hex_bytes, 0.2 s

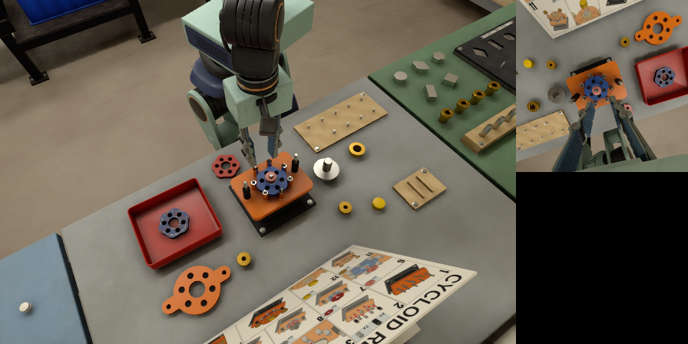R -14 525 377, 0 100 -2, -90 0 -43, 35. Base. Camera 682, -3 85 53, 100 4 0

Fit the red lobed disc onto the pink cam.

61C8EC8028027FD91574B800800800
